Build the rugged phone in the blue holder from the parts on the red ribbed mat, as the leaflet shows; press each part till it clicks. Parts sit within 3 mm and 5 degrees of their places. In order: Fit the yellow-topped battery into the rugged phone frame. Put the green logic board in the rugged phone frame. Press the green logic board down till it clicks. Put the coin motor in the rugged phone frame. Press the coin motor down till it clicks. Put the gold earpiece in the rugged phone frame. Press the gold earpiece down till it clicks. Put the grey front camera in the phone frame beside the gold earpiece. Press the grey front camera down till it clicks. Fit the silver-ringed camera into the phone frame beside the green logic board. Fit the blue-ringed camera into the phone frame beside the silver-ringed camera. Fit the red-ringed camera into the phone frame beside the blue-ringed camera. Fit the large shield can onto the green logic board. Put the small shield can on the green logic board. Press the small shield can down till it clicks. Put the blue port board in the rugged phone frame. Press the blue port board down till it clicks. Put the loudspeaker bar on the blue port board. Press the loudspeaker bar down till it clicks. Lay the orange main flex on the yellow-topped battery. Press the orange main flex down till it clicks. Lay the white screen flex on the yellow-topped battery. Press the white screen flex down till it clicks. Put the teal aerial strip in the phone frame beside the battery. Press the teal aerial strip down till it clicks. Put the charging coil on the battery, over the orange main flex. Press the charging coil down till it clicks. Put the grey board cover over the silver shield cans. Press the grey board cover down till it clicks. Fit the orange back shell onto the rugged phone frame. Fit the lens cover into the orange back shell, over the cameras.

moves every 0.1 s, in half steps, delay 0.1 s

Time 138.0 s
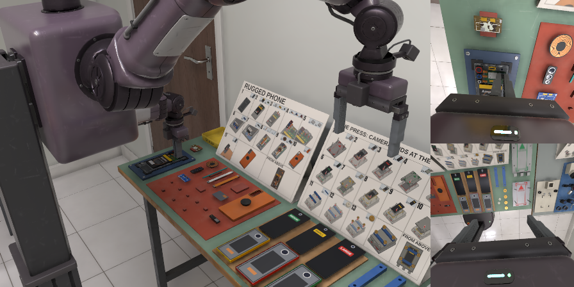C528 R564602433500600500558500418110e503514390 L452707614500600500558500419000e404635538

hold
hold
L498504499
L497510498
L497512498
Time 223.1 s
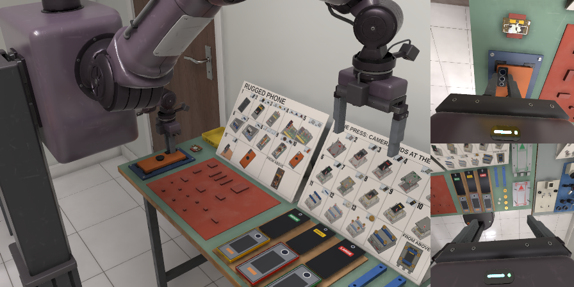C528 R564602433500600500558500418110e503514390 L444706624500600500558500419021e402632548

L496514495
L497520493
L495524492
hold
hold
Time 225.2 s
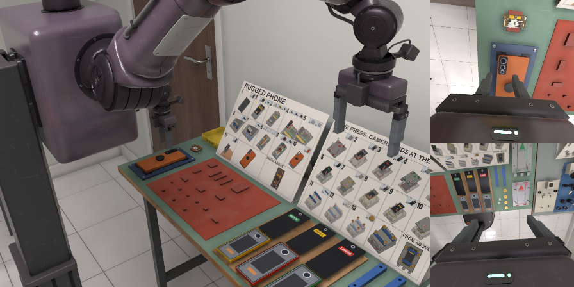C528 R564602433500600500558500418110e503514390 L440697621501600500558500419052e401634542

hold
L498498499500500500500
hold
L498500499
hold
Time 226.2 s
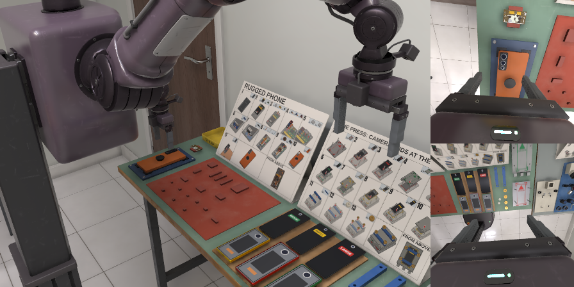C528 R564602433500600500558500418110e503514390 L439696620500600500559500419090e401635541

hold
hold
hold
hold
hold
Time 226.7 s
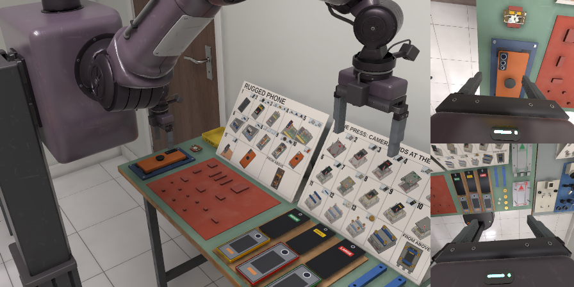C528 R564602433500600500558500418110e503514390 L439696620500600500559500419090e401635541

done
